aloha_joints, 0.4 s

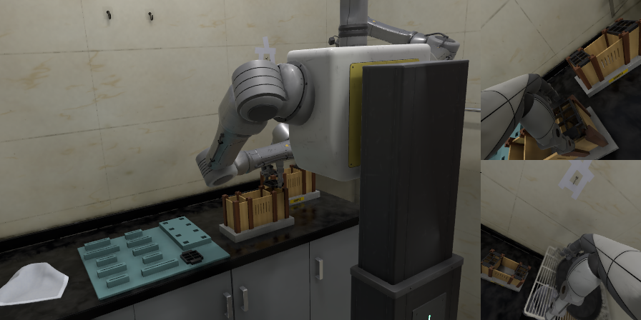R joints 58 87 -33 87 -99 77 -158, 634 -480 532, 0 0 -100, 99 -14 0, 104, tips 9 -10 133, 25 112 135, 7 113 135, -11 113 131. L joints 54 6 -72 88 15 -90 86, 596 -148 175, 1 -1 -100, -100 0 -1, 54, tips 11 -2 134, 17 -97 136, 7 -48 68, -11 -46 60. Torso joints 797. Base. Camera -608 692 647, 84 -48 -25, -51 -86 -5
[0.937, 0.098, -1.263, 1.544, 0.253, -1.573, 1.508, 0.52, 0.011, -0.002, 0.134, 0.017, -0.097, 0.136, 0.007, -0.048, 0.068, -0.011, -0.046, 0.060, 1.010, 1.527, -0.579, 1.511, -1.731, 1.342, -2.751, 1.00, 0.009, -0.010, 0.133, 0.025, 0.112, 0.135, 0.007, 0.113, 0.135, -0.011, 0.113, 0.131, 0.797, 0.000, 0.000, 0.000]

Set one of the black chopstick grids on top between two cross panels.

[0.887, 0.132, -1.297, 1.589, 0.112, -1.504, 1.587, 0.38, 0.011, -0.014, 0.135, 0.017, -0.086, 0.136, 0.007, -0.047, 0.068, -0.011, -0.046, 0.060, 1.011, 1.527, -0.579, 1.513, -1.732, 1.343, -2.750, 1.00, 0.009, -0.010, 0.133, 0.025, 0.112, 0.135, 0.007, 0.113, 0.135, -0.011, 0.113, 0.131, 0.797, 0.000, 0.000, 0.000]
